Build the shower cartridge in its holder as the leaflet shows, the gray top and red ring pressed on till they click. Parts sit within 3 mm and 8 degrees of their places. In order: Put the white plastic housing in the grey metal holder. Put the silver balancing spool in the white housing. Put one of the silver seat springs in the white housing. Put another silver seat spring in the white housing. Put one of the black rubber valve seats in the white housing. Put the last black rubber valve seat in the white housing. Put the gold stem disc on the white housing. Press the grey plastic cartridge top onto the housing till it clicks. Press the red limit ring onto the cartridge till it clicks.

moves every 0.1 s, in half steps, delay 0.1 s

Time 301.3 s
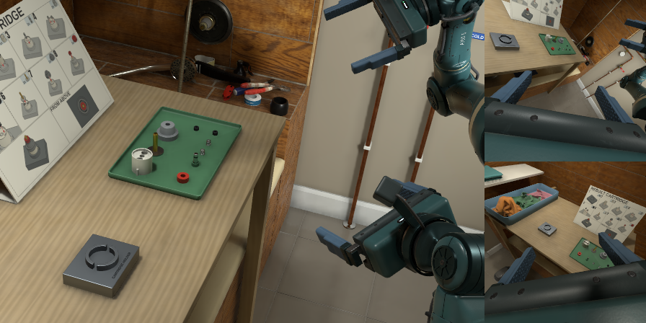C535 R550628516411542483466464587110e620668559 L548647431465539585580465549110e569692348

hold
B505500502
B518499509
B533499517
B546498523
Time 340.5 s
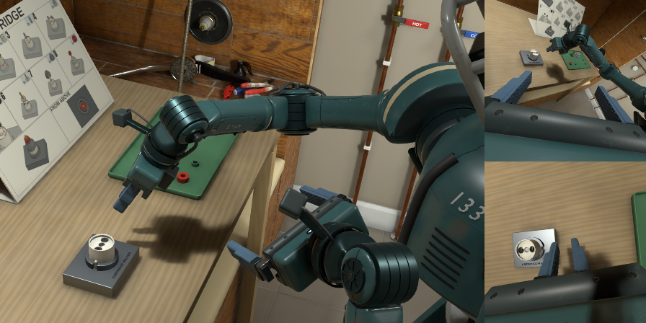C535 R466701497454588510521500598022e544673541 L519647422457539581575465557110e548692342

R529510606500512500503
R529508604501512498500
R529508604501512498500
R531508605500512500500
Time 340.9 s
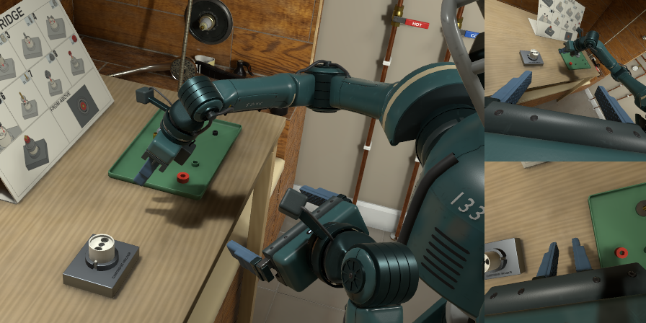C535 R472703517456589513529500596025e555668550 L519647422457539581575465557110e548692342

R531510607500514500504
R531508607500514500500
R531508607500512500500
R531508605500512500500
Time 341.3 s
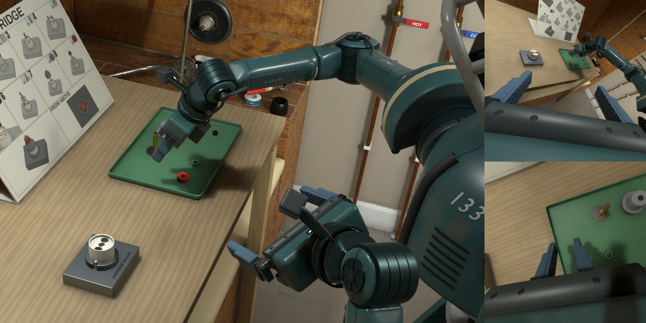C535 R479705543457589518539500592029e572651561 L519647422457539581574465557110e548692342

R529508604501512498503
R531508605501512498500
R531510605500512500500
R531512605500512500500
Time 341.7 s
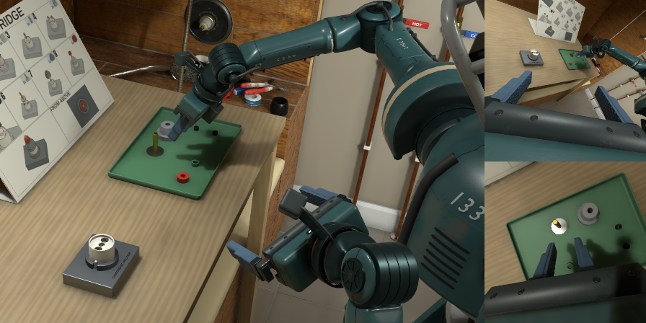C535 R486707565459589521547500588032e579636563 L519647422457539581574465557110e548692342

R530516602500510500500
R527522593500508500500
R523526577
R516528549
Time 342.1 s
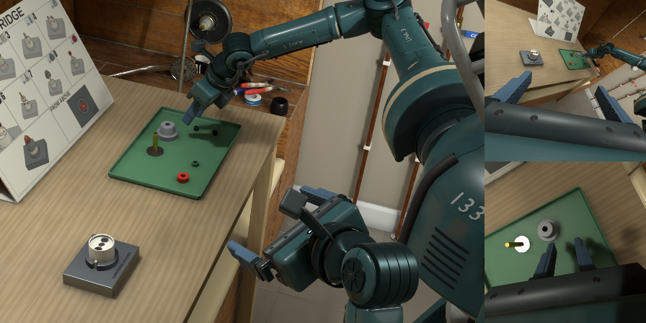C535 R491710583460589523552501586032e581631563 L519647422457539581574465557110e548692342

R507526523
R502518507
R501506503
hold
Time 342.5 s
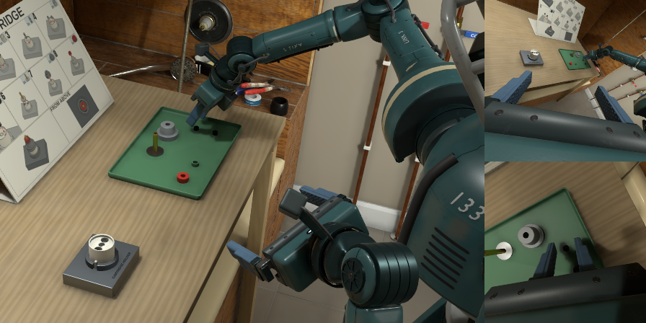C535 R492715588460589523552500586032e580633563 L519647422457539581574465557110e548692342

hold
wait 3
R499498497
hold
hold
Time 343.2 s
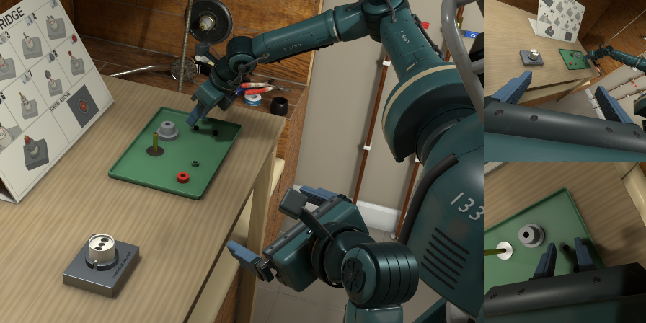C535 R492714588460589524552500586032e580633563 L519647422457539581574465557110e548692342

hold
R500508500501500498493
R498516499501500498489
R498518499500500500500
R500514500500500500495
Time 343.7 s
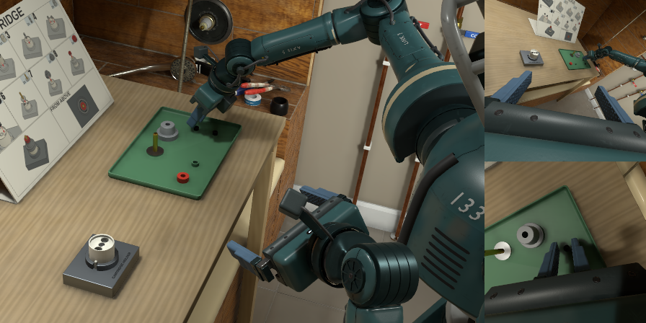C535 R492717587461589524552500586021e580635563 L519647422457539581574465557110e548692342

R502508501
R500506500
hold
hold
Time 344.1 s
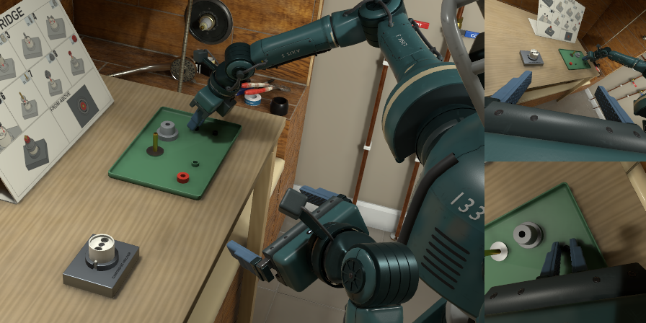C535 R492718587461589524552500586018e579636563 L519647422457539581574465557110e548692342

R500500500500500500491
hold
R500500500
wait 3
R499480496
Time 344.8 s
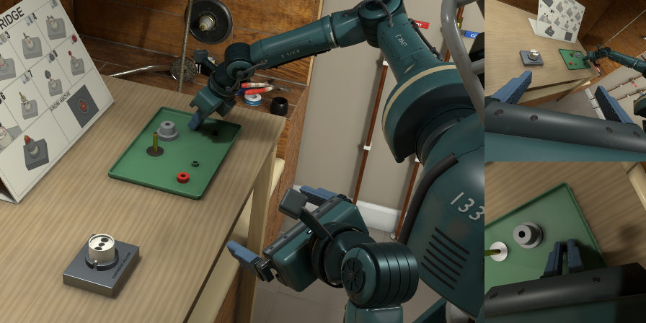C535 R492718587461589524552500586011e579636563 L519647422457539581574465557110e548692342

R496460486
R489448455
R483452421499496502500
R479464403500492500500
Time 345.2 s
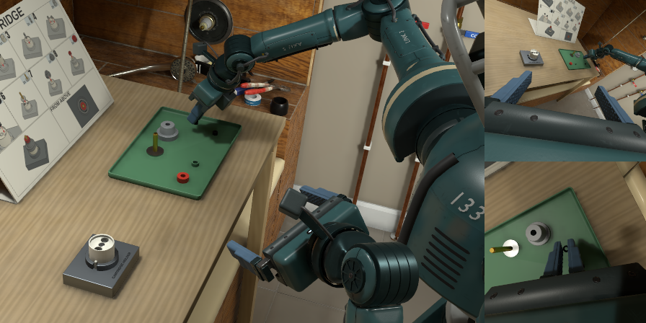C535 R490710581461589524551500586011e581631562 L519647422457539581574465557110e548692342

R476478393500490500500
R473486388500488500500
R474488391500486500500
R475490389498486499500
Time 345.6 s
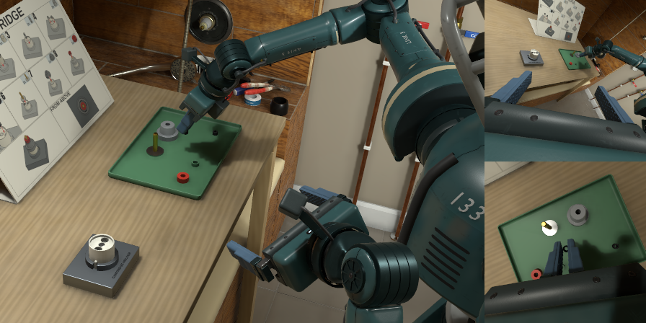C535 R485705558459589521544499590011e578639563 L519647422457539581574465557110e548692342

R475492389498488499500
R475492389500488500500e455582483
R475492389500486500500
R475490389500486500500
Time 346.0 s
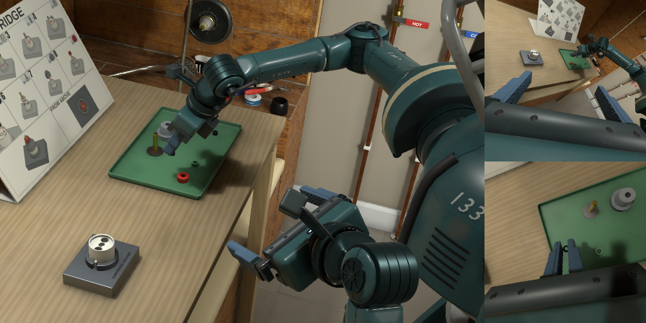C535 R480703534457589517535500594011e568656559 L519647422457539581574465557110e548692342

R477492390500486500500
R477492390500488500500
R475490389500488500500
R475490389500486500500
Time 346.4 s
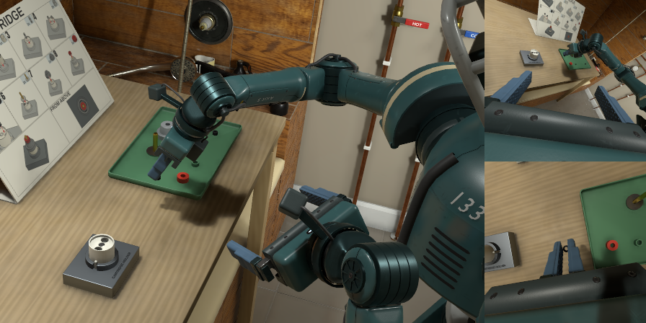C535 R475701510456589512526500596011e553670549 L519647422457539581574465557110e548692342

R475492389500486500500
R474496391498488499500
R472500392497490501500
R471504400499492502500
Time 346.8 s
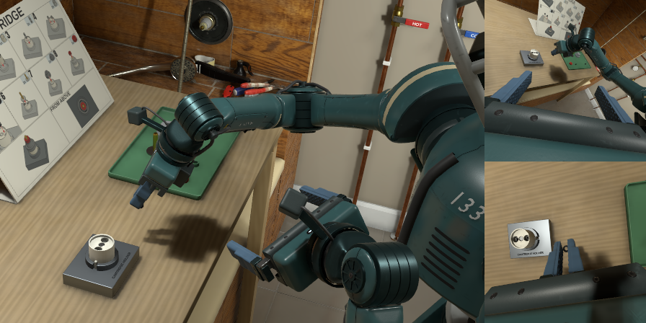C535 R469700487455589508517500598011e539676534 L519647422457539581574465557110e548692342

R473504414
R480504439500498500500
R487504462e476492476
R493504483e488490492
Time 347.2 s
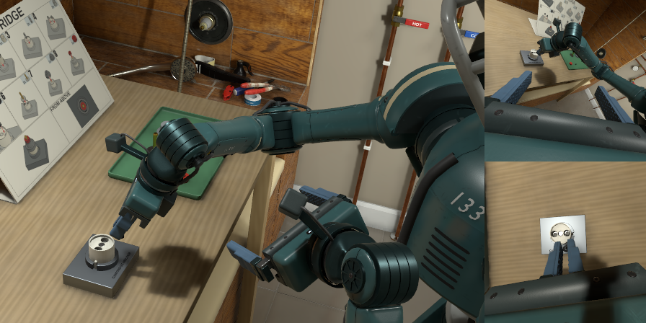C535 R464701471455589507514500599011e531677523 L519647422457539581574465557110e548692342

hold
hold
hold
hold
hold
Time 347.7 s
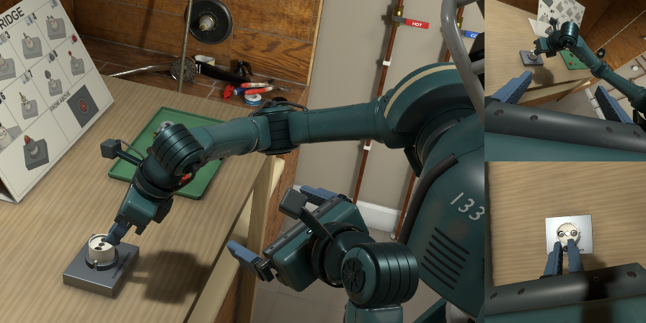C535 R464701469455589506514500599011e530676523 L519647422457539581574465557110e548692342

R488500498
R473500498
R467500498
R469502498
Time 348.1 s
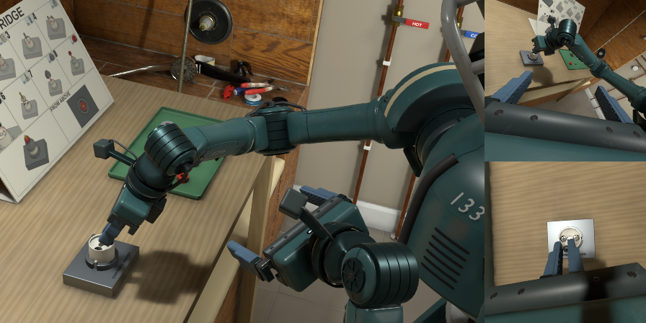C535 R459701469455589506514500599011e528675521 L519647422457539581574465557110e548692342

R480506498
R489510501
R496510501
R500512500
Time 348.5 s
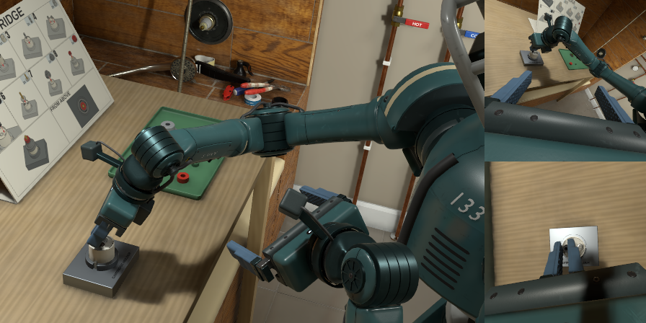C535 R456703469455589506514500599011e528675520 L519647422457539581574465557110e548692342

R500510500
R500508500
hold
hold
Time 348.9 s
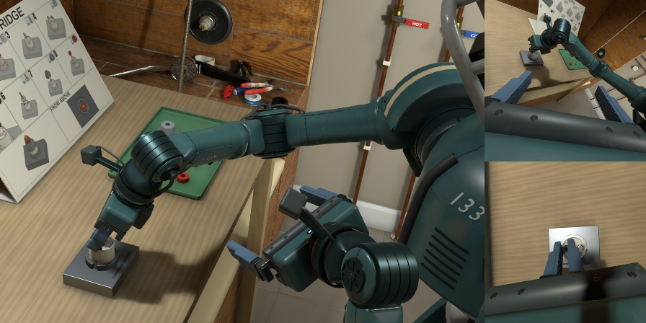C535 R456705469455589506514500599011e528676520 L519647422457539581574465557110e548692342

hold
R500500500500500500510
hold
hold
